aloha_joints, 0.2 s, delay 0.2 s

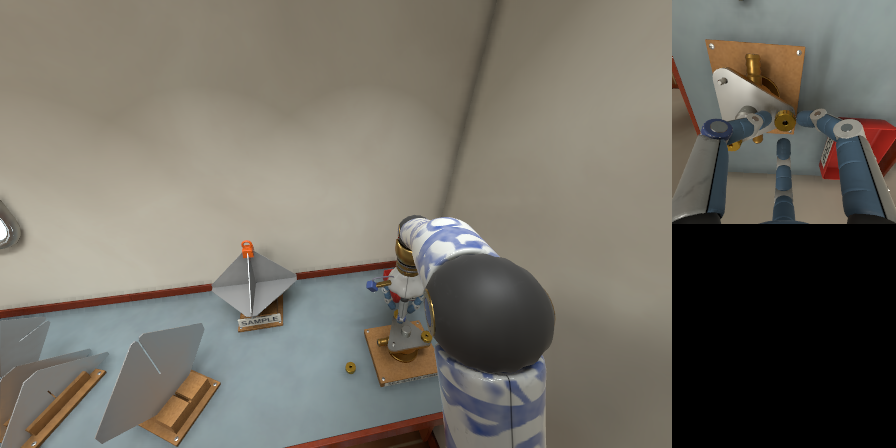R joints -32 20 -28 101 10 61 7, 496 66 113, 0 -2 -100, 99 -12 1, 34, tips 0 -25 147, 22 13 146, -22 12 146. Torso joints 422. Base. Camera 28 165 668, 83 13 -54, 16 -99 0
[-0.558, 0.356, -0.494, 1.759, 0.172, 1.071, 0.126, 0.24, 0.000, -0.025, 0.147, 0.022, 0.013, 0.146, -0.022, 0.012, 0.146, 0.422, 0.000, 0.000, 0.000]

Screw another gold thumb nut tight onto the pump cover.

[-0.452, 0.343, -0.366, 1.757, 0.129, 1.069, -0.688, 0.24, 0.000, -0.024, 0.146, 0.022, 0.013, 0.146, -0.021, 0.012, 0.147, 0.423, 0.000, 0.000, 0.000]
